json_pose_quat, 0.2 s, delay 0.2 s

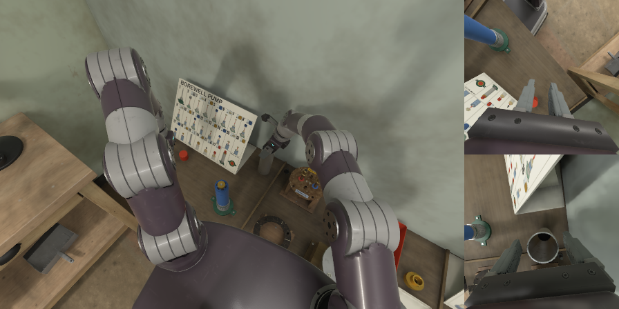R 559 109 183, 6 30 -95, 99 -16 1, 83. L 307 437 247, -14 -7 -99, -42 91 -1, 29. Base. Head 24 56. Camera 8 32 931, 51 23 -83, 41 -91 0
{"right": {"position": [0.559, 0.109, 0.183], "rotation": [0.098, -0.753, -0.639, -0.120], "gripper": 0.083}, "left": {"position": [0.307, 0.437, 0.247], "rotation": [0.078, 0.216, -0.973, 0.020], "gripper": 0.029}, "base": [0.000, 0.000, 0.000], "head": [0.419, 0.977]}

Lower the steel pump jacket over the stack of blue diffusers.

{"right": {"position": [0.560, 0.109, 0.173], "rotation": [0.097, -0.753, -0.639, -0.121]}, "left": {"position": [0.307, 0.437, 0.248]}}
